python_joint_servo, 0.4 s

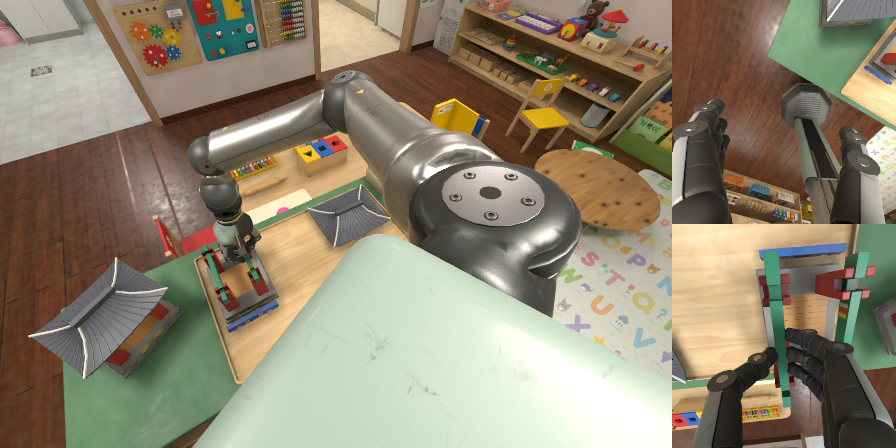R joints 76 43 -98 89 -69 -9 68, 539 -251 158, 3 5 -100, 41 91 6, 6, tips 0 -15 143, 23 9 146, 0 9 145, -23 9 145. L joints -28 133 38 132 -64 27 -107, 404 269 443, 0 0 -100, 0 -100 0, 126, tips 0 76 145, 23 -74 147, 0 -74 147, -23 -74 147. Torso joints 876. Base. Head -55 53. Camera 98 -60 834, 34 -49 -80, -82 -57 0
right.servo_j([1.325, 0.758, -1.710, 1.557, -1.200, -0.162, 1.195])
right.gripper.move(0.006)
right.move_thumb(0.000, -0.015, 0.143)
right.move_index(0.023, 0.009, 0.146)
right.move_middle(0.000, 0.009, 0.145)
right.move_ring(-0.023, 0.009, 0.145)
left.servo_j([-0.492, 2.327, 0.660, 2.307, -1.113, 0.477, -1.865])
left.gripper.move(0.126)
left.move_thumb(0.000, 0.076, 0.145)
left.move_index(0.023, -0.074, 0.147)
left.move_middle(0.000, -0.074, 0.147)
left.move_ring(-0.023, -0.074, 0.147)
torso.move(0.876)
base.move(0.000, 0.000, 0.000)
head.move(-0.960, 0.931)

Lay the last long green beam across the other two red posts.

right.servo_j([1.308, 0.752, -1.715, 1.540, -1.181, -0.169, 1.183])
right.gripper.move(0.000)
right.move_thumb(0.000, 0.006, 0.133)
right.move_index(0.023, -0.004, 0.140)
right.move_middle(0.000, -0.002, 0.140)
right.move_ring(-0.023, -0.003, 0.140)
